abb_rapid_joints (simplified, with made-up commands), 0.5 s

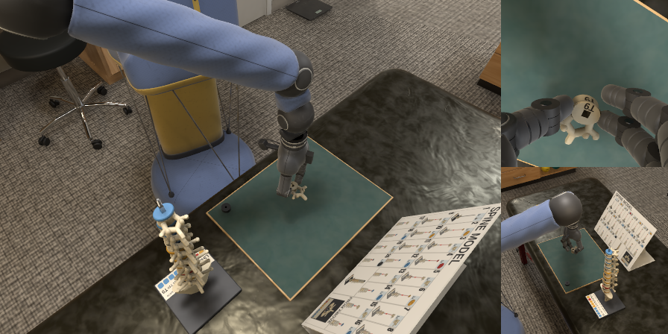R joints 117 6 -122 109 -53 16 59, 648 112 780, -1 3 -100, -67 74 3, 25, tips 0 -22 176, 15 26 178, -15 24 180. Torso joints 522. Base. Camera 1097 -185 1551, -56 23 -79, 41 91 -3
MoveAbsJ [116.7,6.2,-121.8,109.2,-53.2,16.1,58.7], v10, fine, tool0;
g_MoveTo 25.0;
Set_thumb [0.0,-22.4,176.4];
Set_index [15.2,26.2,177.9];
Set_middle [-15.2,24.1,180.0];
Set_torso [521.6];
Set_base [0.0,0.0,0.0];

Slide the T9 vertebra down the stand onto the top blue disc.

MoveAbsJ [124.6,13.8,-120.9,110.6,-55.9,24.6,54.0], v300, fine, tool0;
g_MoveTo 10.2;
Set_thumb [0.0,-15.3,174.2];
Set_index [15.2,26.1,177.9];
Set_middle [-15.2,13.1,177.0];
Set_base [-0.1,0.0,0.0];
